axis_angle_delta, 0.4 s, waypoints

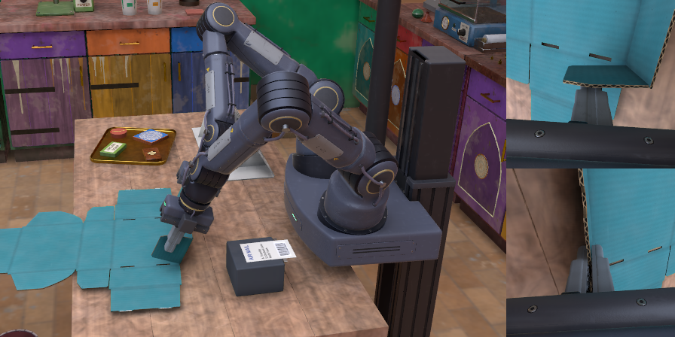R 439 -58 55, 42 -1 -91, 91 -1 42, 3. L 486 139 73, 40 -12 -91, -91 -6 -40, 0. Base. Camera 525 1492 923, -15 -89 -44, -99 15 2

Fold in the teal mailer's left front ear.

right position: 0.0 0.1 -0.1; rotation: 0.32 0.60 0.73 1.1; gripper: 0.0
left position: -1.4 -6.6 -0.6; rotation: -0.30 -0.95 0.12 0.2
base: 0.0 0.0 0.0
